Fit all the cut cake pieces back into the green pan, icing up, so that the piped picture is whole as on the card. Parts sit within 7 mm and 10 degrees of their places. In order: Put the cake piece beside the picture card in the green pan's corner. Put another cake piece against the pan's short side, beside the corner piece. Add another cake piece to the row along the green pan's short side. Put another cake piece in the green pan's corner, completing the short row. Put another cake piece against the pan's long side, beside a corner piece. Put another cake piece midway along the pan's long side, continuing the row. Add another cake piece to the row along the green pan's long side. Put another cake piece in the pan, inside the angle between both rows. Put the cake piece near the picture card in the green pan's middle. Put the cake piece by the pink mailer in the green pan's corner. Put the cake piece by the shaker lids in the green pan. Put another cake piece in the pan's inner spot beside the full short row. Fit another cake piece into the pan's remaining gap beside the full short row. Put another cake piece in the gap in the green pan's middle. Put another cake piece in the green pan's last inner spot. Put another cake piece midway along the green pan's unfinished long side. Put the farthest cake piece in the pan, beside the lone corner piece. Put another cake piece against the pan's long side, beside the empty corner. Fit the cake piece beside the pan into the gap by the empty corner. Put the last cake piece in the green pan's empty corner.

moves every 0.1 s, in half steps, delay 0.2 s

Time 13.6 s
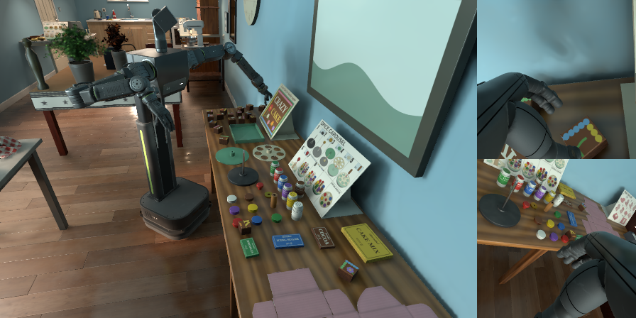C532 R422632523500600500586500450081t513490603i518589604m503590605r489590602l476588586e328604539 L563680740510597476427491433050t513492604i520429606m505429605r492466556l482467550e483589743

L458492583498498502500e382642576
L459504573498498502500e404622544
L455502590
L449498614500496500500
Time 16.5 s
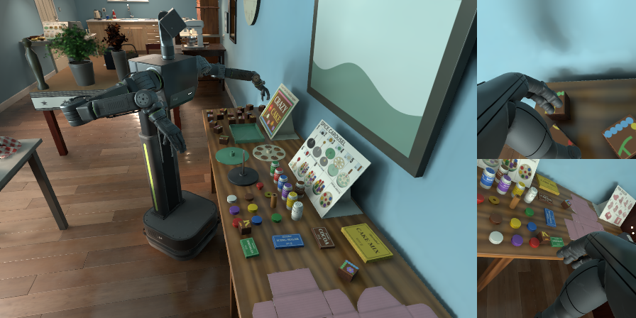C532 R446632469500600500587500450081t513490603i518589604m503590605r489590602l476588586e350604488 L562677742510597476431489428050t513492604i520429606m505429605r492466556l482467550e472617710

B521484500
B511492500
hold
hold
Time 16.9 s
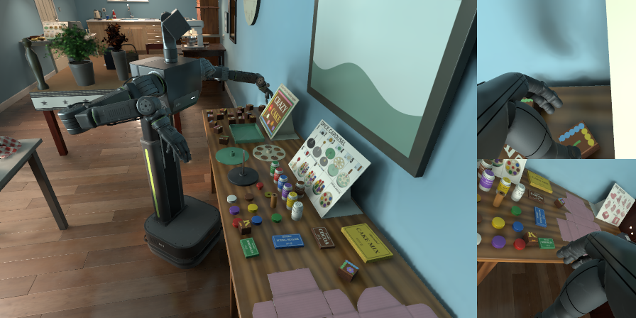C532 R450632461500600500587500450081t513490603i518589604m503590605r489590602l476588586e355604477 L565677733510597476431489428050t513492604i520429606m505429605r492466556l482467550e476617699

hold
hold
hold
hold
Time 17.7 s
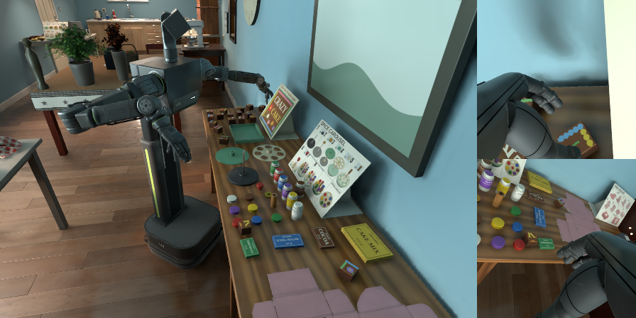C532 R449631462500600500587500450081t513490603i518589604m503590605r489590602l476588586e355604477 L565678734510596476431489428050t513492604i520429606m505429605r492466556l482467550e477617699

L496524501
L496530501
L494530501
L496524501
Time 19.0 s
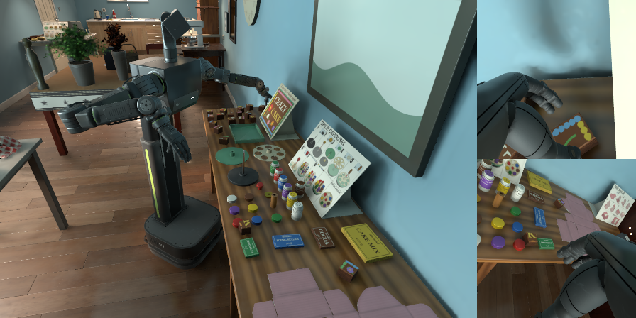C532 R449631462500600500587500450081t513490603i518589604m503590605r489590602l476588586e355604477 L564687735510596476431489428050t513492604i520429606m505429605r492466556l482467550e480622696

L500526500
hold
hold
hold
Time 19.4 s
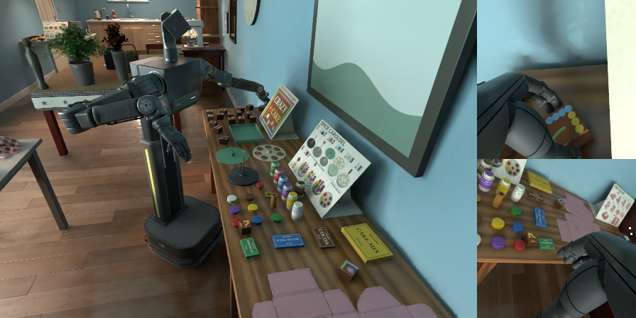C532 R450631462500600500587500450081t513490603i518589604m503590605r489590602l476588586e355604477 L565695735511596475432488428050t513492604i520429606m505429605r492466556l482467550e483626693

hold
Lt500497500i500502500m500503500
Lt500495500i500505500m500505500
Lm500505500
Lt500495500i500505500m500505500
Lt500496500i500505500m500505500
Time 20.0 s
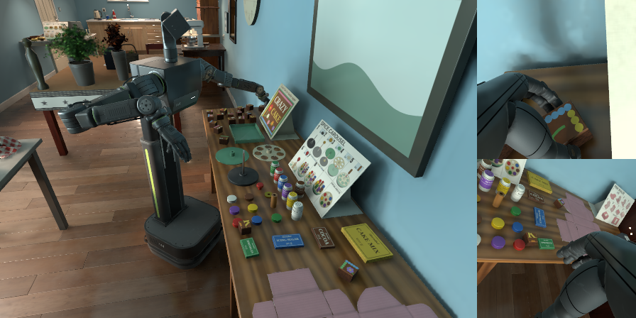C532 R449631462500600500587500450081t513490603i518589604m503590605r489590602l476588586e355604477 L565695735511596475432489427044t513489605i520432606m505432605r492466556l482467550e483626693

Lt500496500i500505500m500505500
Lt500501500i500503500m500501500
Lt500496499m500501499r500500499
Lt500491499i500503499m500503499r500500497l500500498
hold
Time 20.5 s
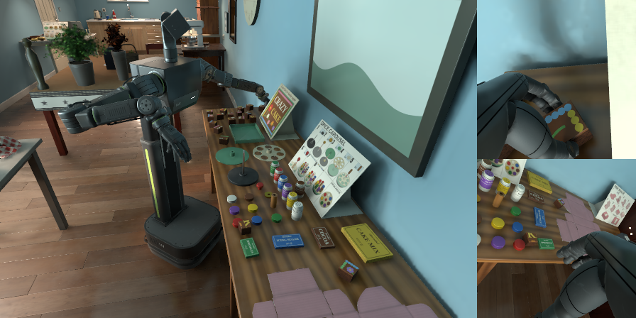C532 R449631462500600500587500450081t513490603i518589604m503590605r489590602l476588586e355604477 L565695735511596475432489427038t513487605i520437606m505437605r492466556l482467550e483626693

L498496500t501491499i500504499m500505499l501500498
L498484500i500505499r500500498l501499498
L498468500m500505499r500500498
L498444500r500500498l500500498
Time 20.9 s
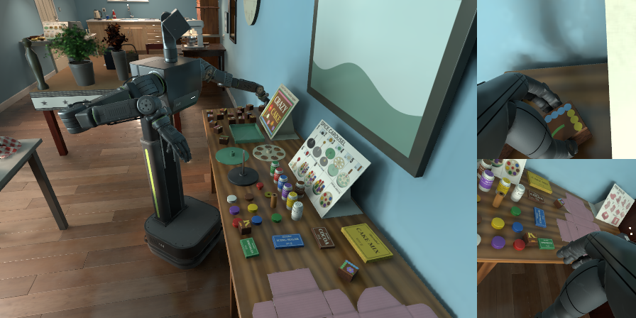C532 R450631462500600500587500450081t513490603i518589604m503590605r489590602l476588586e355604477 L564695735511596475432489427035t513485604i520437605m505437605r492467553l482467548e482626693

L498426500
L498412500t500492499i499504500r500500498l500500498
L498412500
L498426500
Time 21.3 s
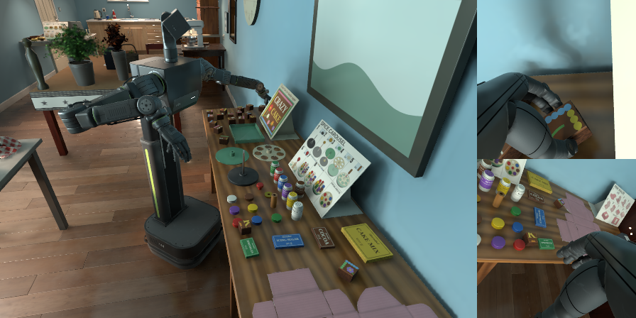C532 R450631462500600500587500450081t513490603i518589604m503590605r489590602l476588586e355604477 L564685735511596475432489427033t513484604i520439605m505438605r492467551l482467546e478620698

L499444498t501493499r500499498l500499499e487476511
L500466498
hold
hold
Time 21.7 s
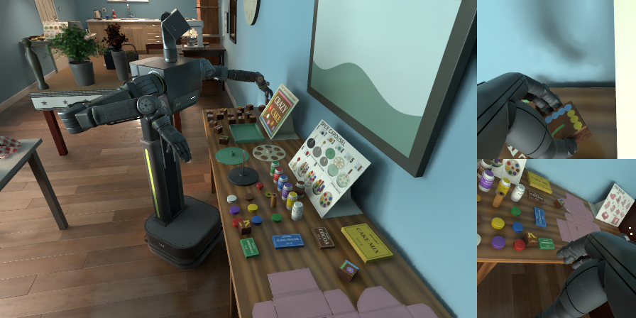C532 R449631462500600500587500450081t513490603i518589604m503590605r489590602l476588586e355604477 L564673734511596475432489427032t513484604i520439605m505438605r492466549l482466544e475615700

L498498500t500492499i500505499m500505499r500499499
hold
B499500501
B494504509
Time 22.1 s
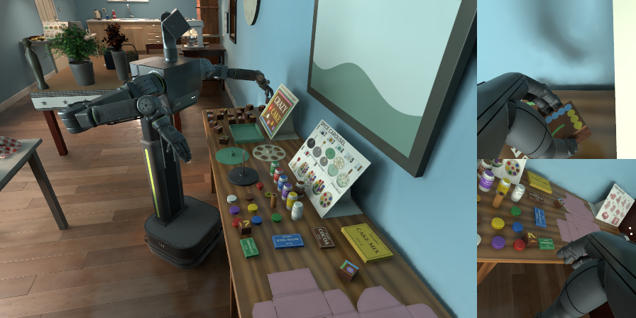C532 R449631462500600500587500450081t513490603i518589604m503590605r489590602l476588586e355604477 L565672734510596475432488427032t513484604i520439605m505439605r492465548l482466544e475615700

B485510525
B475515541
B466519554
B460523563
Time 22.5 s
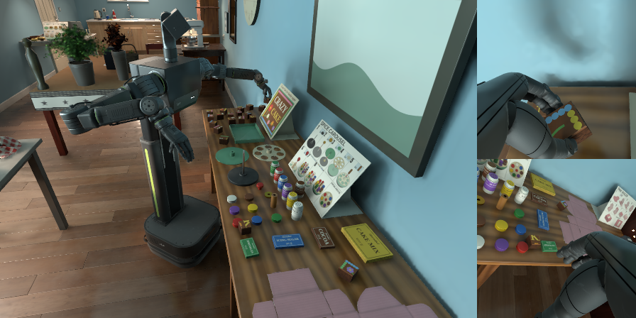C532 R456632470500600500590500456081t513490603i518589604m503590605r489590602l476588586e360604479 L551672750512596476437489423031t513483604i520440605m506439605r492465548l482466544e464615710

B458524566
B460522564
B465520556
B473516544
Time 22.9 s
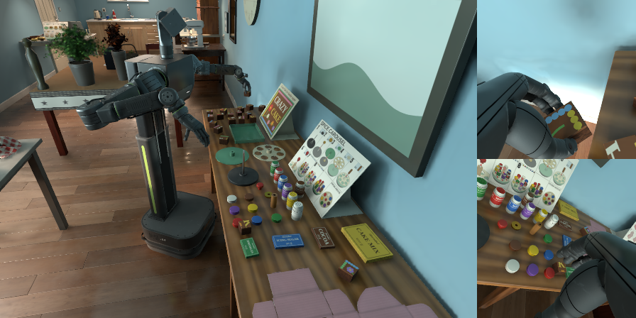C532 R465631496500600500596500472081t513490603i518589604m503590605r489590602l476588586e372604488 L512673788516596478451488414031t513483604i520440605m506439605r492465548l482466544e430615735

B483510528
hold
Lt501491498r499499500
hold
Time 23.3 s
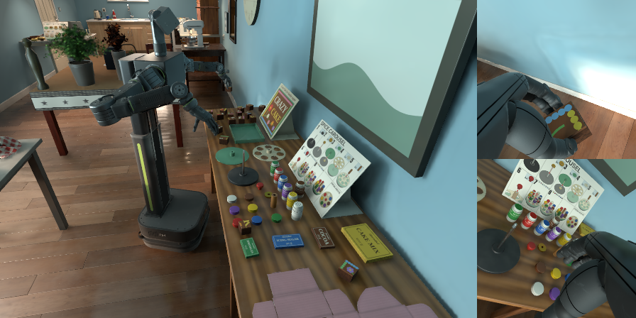C532 R469631513501600500599499483081t513490603i518589604m503590605r489590602l476588586e377604493 L483672808519596480461488409031t513483604i520440605m506439605r492465548l482466544e411615744

hold
hold
hold
hold
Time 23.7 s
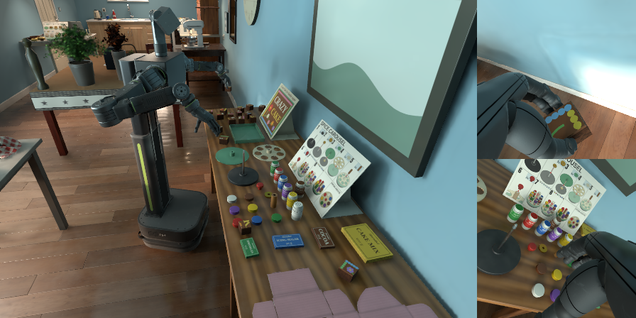C532 R471632511500600500599500483081t513490603i518589604m503590605r489590602l476588586e377604493 L485672807518596480461489409031t513483604i520440605m506439605r491464548l482466544e412615744

hold
hold
L502498489500508500500
L506498480500518500500
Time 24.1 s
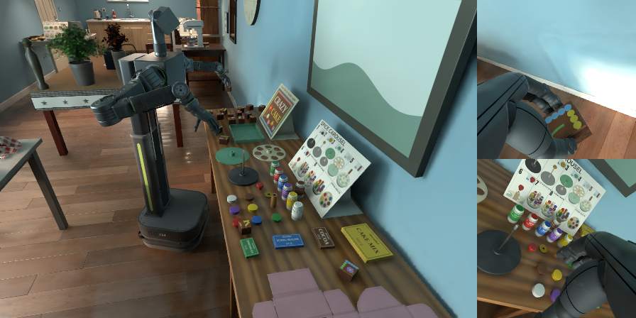C532 R470631511500600500599500483081t513490603i518589604m503590605r489590602l476588586e377604493 L484672807518596480461488409031t513483604i520440605m506439605r491464548l482466544e412615744

L513496458500536500500t502492499
L521496439500552500500
L526496424500566500500
L530496414500574500500
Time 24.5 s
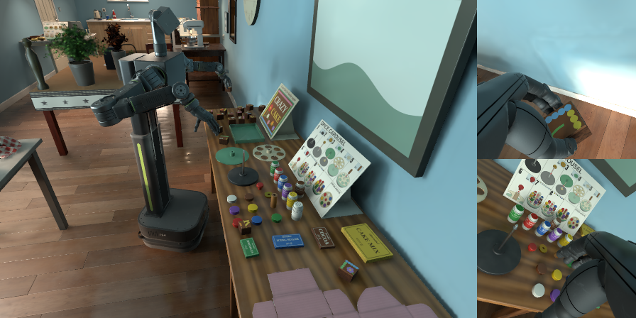C532 R470631512500600500599500483081t513490603i518589604m503590605r489590602l476588586e377604493 L486672801514596477445488417031t514483604i520440605m506439605r491464548l482466544e411616744

L529498409498578499500
L528498406498580499500e507508497
L528498406498580499500e513504499
L527498405498582499500t499492499e522504500
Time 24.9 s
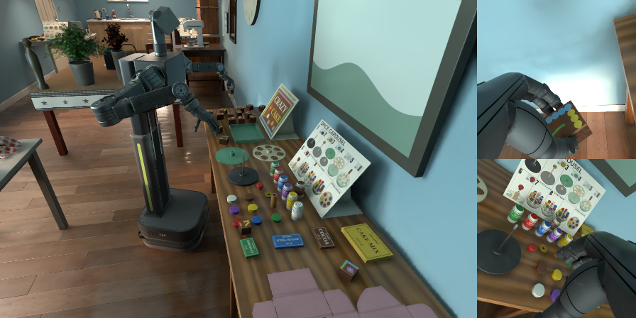C532 R470631511500600500599500483081t513490603i518589604m503590605r489590602l476588586e377604493 L491672786503596473415488449031t514483604i520440605m506440605r491464548l482466544e410619743

L525498404498582499500e526502500
L523498403498580499500e529496503
L522496404498580499500
L521496403498580499500
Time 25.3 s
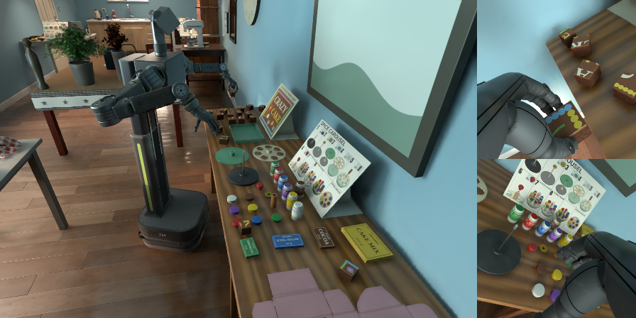C532 R470631511500600500599500483081t513490603i518589604m503590605r489590602l476588586e377604493 L495672770490596475401488495031t513483604i520440605m506440605r491464548l482466544e414619743

L518498404498580499500
L518496404500580500500e548468508
L516496403500582500500e557446511
L514498402499582502500e564432509
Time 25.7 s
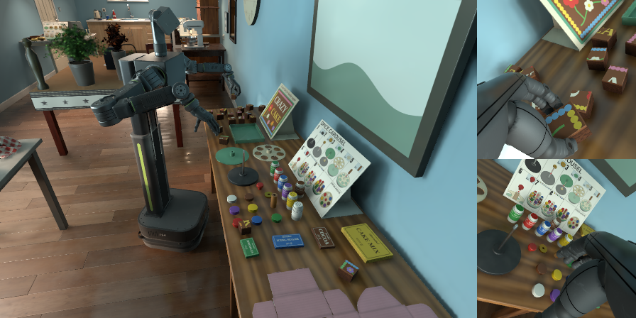C532 R470631511500600500599500483081t513490603i518589604m503590605r489590602l476588586e377604493 L498672755481596481407489536031t513483604i520440605m506440605r491464548l482466544e421617743

L512498402497578501500
L508498405497576501500
L504496407498576499500e551506488
L505496405498578499500e553524482
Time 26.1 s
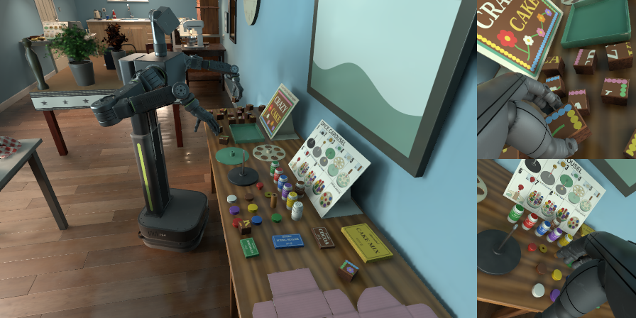C532 R470631511500600500599500483081t513490603i518589604m503590605r489590602l476588586e377603493 L501672739474596493435488575031t513483604i520440605m506439605r491464548l482466544e432608744

L506496408498574499500e555512481
L507496416498566499500e559490484
L504496426498560499500e558472485
L500496428500558500500e559464484
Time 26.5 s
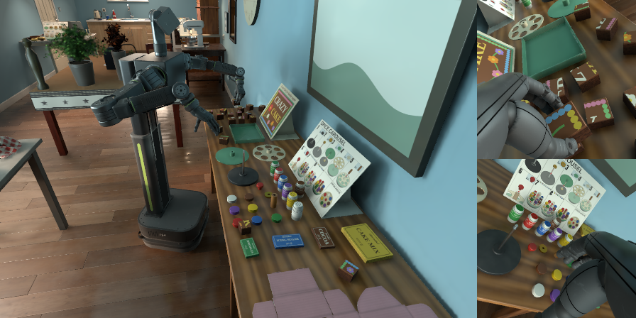C532 R470631511500600500599500483081t513490603i518589604m503590605r489590602l476588586e377603493 L502672723473596504474489596031t513483604i520440605m506439605r491464548l482466544e441609741

L497496428500560500500e559464479
L497496424501564498500e565462474
L497496417500570500500e574460465
L497496410500574500500e583458454
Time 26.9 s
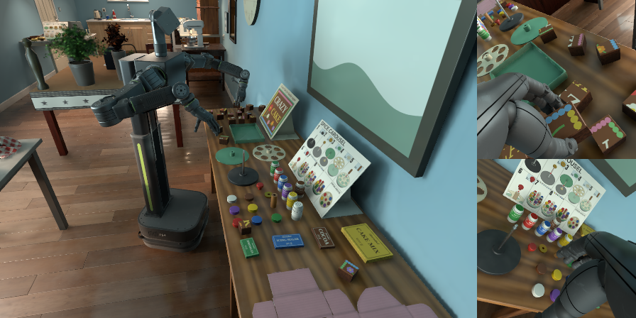C532 R470631511500600500599500483081t513490603i518589604m503590605r489590602l476588586e377603493 L503672710476596513510489599031t513483604i520440605m506439605r491464548l482466544e451604738

L494496407500578500500e583458447
L491496405500578500500e583460440
L489498404500578500500e580466433
L489502404500578500500t502492498e576474425
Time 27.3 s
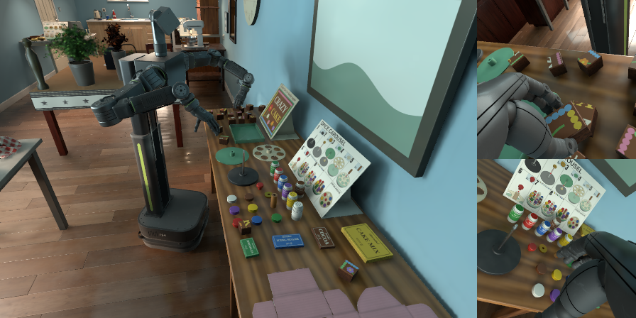C532 R470631511500600500599500483081t513490603i518589604m503590605r489590602l476588586e377603493 L502672693486596523557489581031t513483604i520440605m506439605r491464548l482466544e465596729

Re498494499 L487510403500580500500e576478414
L487522407500578500500e571490410
L485534414500572500500e562498409
L485536428500558500500e552504417
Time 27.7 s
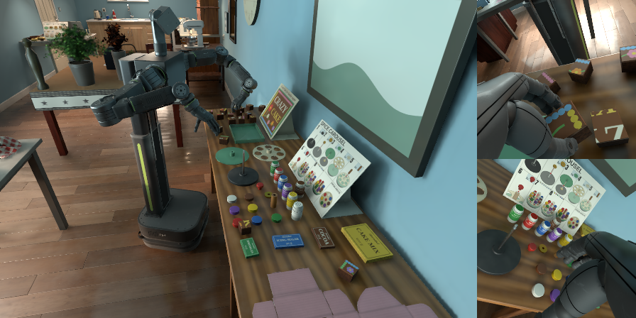C532 R470631511500600500599500483081t513490603i518589604m503590605r489590602l476588586e376603493 L501673678497596527586489551031t514483604i520440605m506440605r491464548l482466544e478592715

Re503504499 L488534449498542499500t500492499e538502432
L494522470498526499500
L496512488
hold
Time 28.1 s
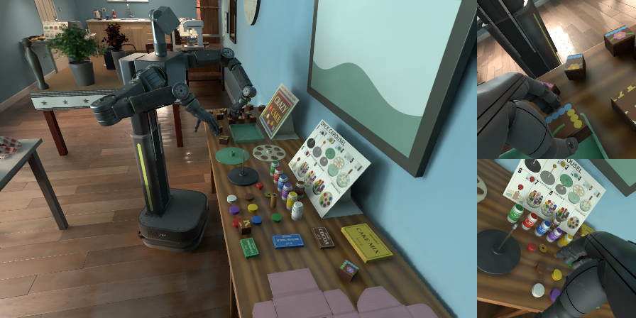C532 R470632511500600500599500483081t513490603i518589604m503590605r489590602l476588586e376603493 L500680666506596527597489520031t514483604i520440605m506440605r491464548l482466544e486593703

hold
hold
hold
hold
hold
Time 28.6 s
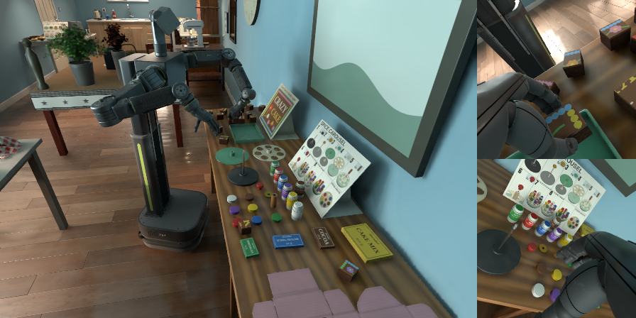C532 R470632511500600500599500483081t513490603i518589604m503590605r489590602l476588586e376604493 L500680665507596526598489516031t514483604i520440605m506440605r491464548l482466544e486593702

L498500503
hold
Lt499492499
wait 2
L497498505500502500500
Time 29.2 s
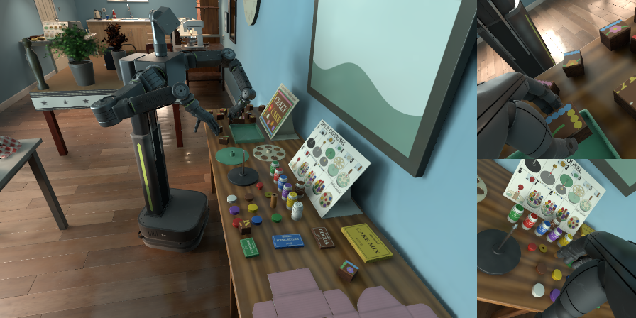C532 R470632511500600500599500483081t513490603i518589604m503590605r489590602l476588586e376604493 L500681665507596526598489516031t513483604i520440605m506440605r491464548l482466544e486593702

L493500507500504500500
L493512507
L496528507
L498542503
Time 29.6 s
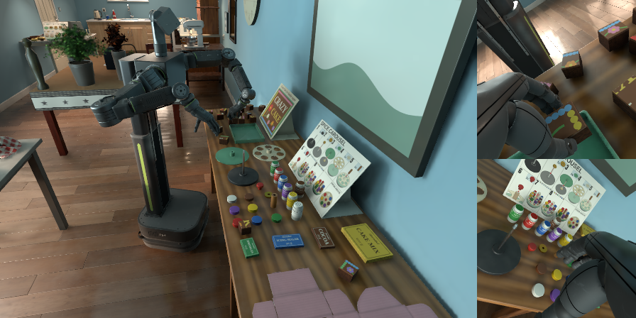C532 R470632511500600500599500483081t513490603i518589604m503590605r489590602l476588586e376604493 L499681666507596526598489515031t513483604i520440605m506440605r491464548l482466544e486593703

L496550502
L493548503
L489540505e503522492
Re503500499 L491526506e502510494
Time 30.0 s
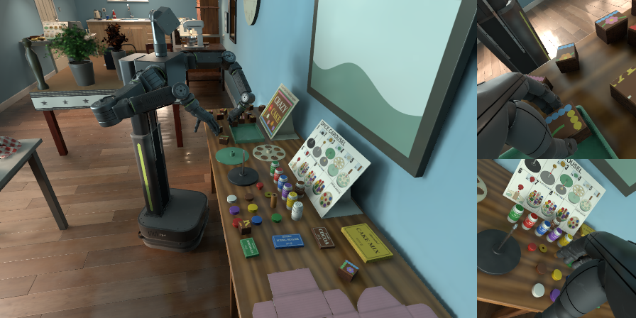C532 R470632511500600500599500483081t513490603i518589604m503590605r489590602l476588586e377604493 L499689667507596526598489515031t513483604i520440605m506440605r491464548l482466544e486598701

L494512506
hold
L496502502
hold
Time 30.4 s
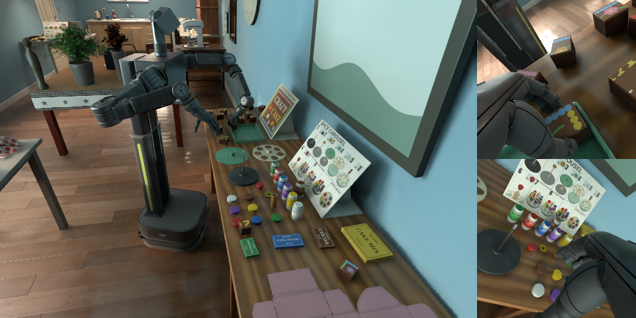C532 R470632511500600500599500483081t513490603i518589604m503590605r489590602l476588586e377604493 L498693667507596526598489515031t513483604i520440605m506440605r491464548l482466544e487600700

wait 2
L499498502t501496500i500502500m500502500
L499496502t500499500i500501500m500501500
L499492502t500501500i500499500m500499500
L499486502t500501500i500498500m500498500
L499480502t500502500i500497500m500497500
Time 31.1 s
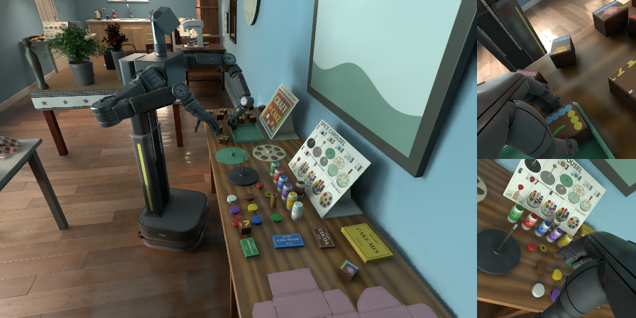C532 R470632511500600500599500483081t513490603i518589604m503590605r489590602l476588586e377604493 L498692667507596526598489515033t513485605i520439605m506439605r491464548l482466544e486600701

L499470502t500503500i500497500m500497500
L497450501t500508500i500492500m500492500r500500501l500501502
Re503500499 L496430502t500510500i500489500m500490500r500500503l500501503e492458519
L498428503t500508500r500502505e492454516
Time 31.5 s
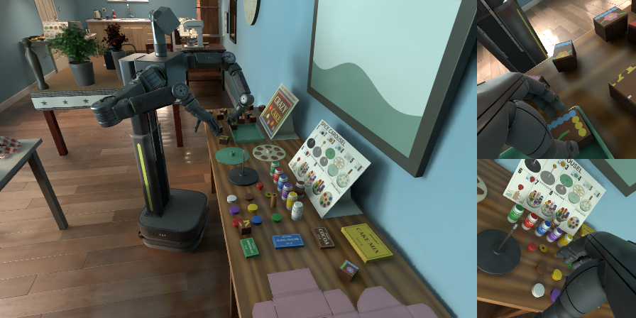C532 R470632511500600500599500483081t513490603i518589604m503590605r489590602l476588586e377604493 L498687667507596526598489515041t513488605i520435605m506434606r491464548l482466544e486597702

L499440502r500501503l501502503e492466516
Re501496498 L499464502e496480509
L499482502r500500502l501501502
hold
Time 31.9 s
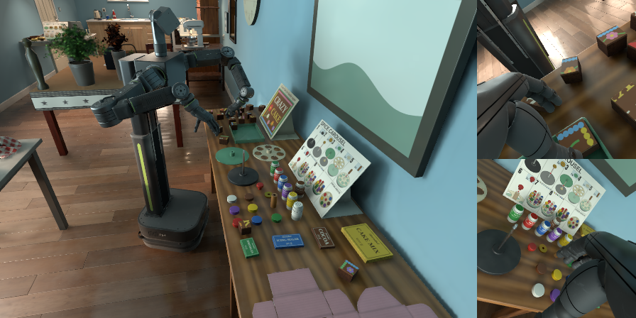C532 R470631511500600500599500483081t513490603i518589604m503590605r489590602l476588586e376603493 L498677667507596526598489515057t513496605i520426605m506426606r491466552l482468548e484590706

hold
Lr500500502l500499501
hold
B496505495
Lr500501501l500500501 B488513487
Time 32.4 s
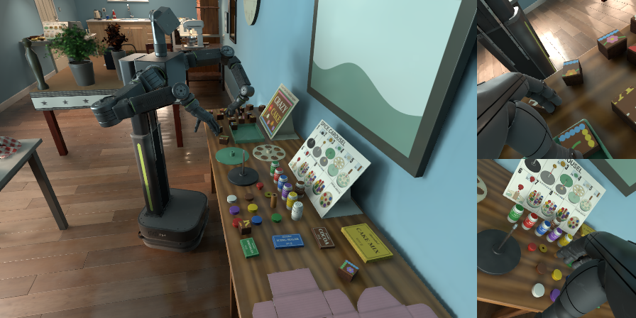C532 R470632511500600500599500483081t513490603i518589604m503590605r489590602l476588586e377604493 L498676667507596526598489515058t513496605i520426605m506426606r491466554l482468549e484590706

B479522478
B472530470
B466537463
B461543458
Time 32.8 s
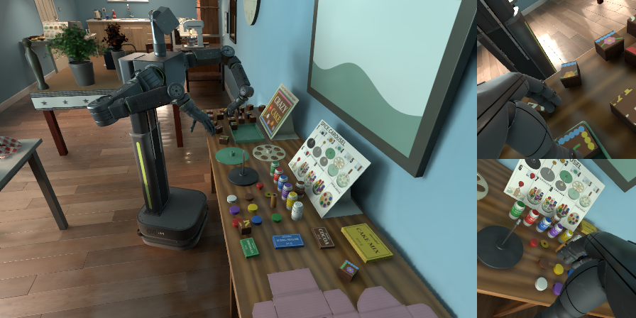C532 R457632516500600500597500477081t513490603i518589604m503590605r489590602l476588586e362604504 L494676670508596526599489508058t513496605i520426605m506426606r491467556l482468550e483590710

B459546455
B458548453
B458547453
B460545456
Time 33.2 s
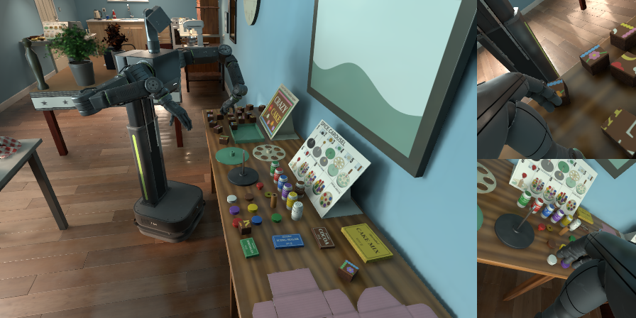C532 R432631529500600500594500466081t513490603i518589604m503590605r489590602l476588586e334604532 L487676678511596524599489497058t513496605i520426605m506426606r491467556l482468550e480590719

B464540460
B469534466
B476527473
B483518482
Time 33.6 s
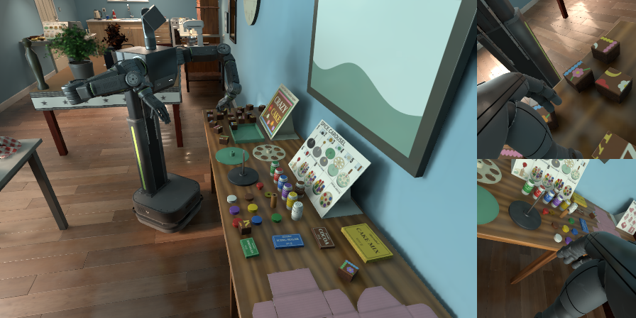C532 R407631546500600500589500454081t513490603i518589604m503590605r489590602l476588586e311604559 L481676687515596522598489484058t513496605i520426605m506426606r491467556l482468550e480590727

B492509491
hold
hold
hold
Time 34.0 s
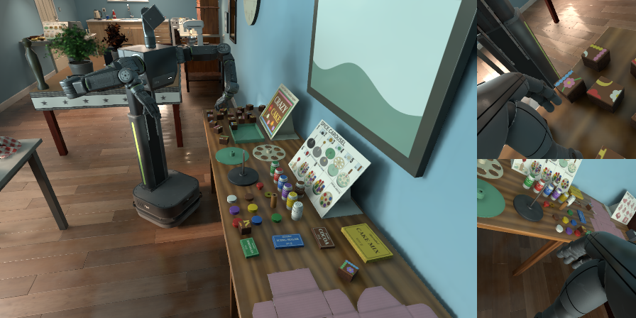C532 R399631553500600500587500450081t513490603i518589604m503590605r489590602l476588586e305604568 L479676690516596522597489480058t513496605i520426605m506426606r491467556l482468550e480590730

hold
hold
hold
hold
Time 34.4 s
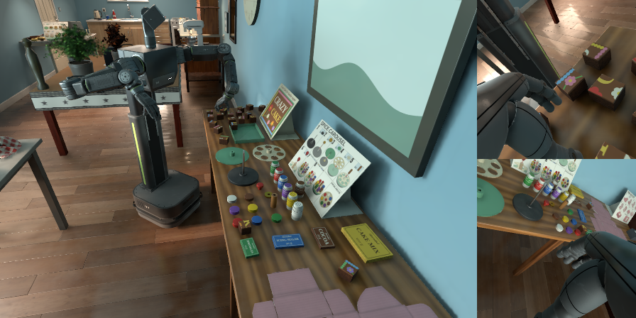C532 R400632552500600500587500450081t513490603i518589604m503590605r489590602l476588586e305604568 L479676689515596522597489480058t513496605i520426605m506426606r491467556l482468550e480590730

hold
L499500514496500499500
L497500532490502500500
L497498565482504500500
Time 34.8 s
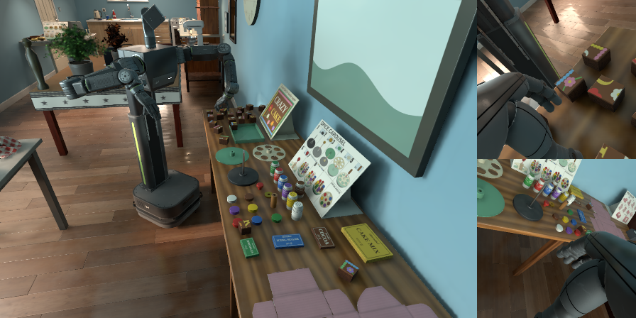C532 R400632552500600500587500450081t513490603i518589604m503590605r489590602l476588586e305604568 L479676690515596522597489480058t513496605i520426605m506426606r491467556l482468550e480590731

L495498591473504500500
L496498614467504499500e447500646
L493502626463506500500e426508657
L492510630463506500500e408528657
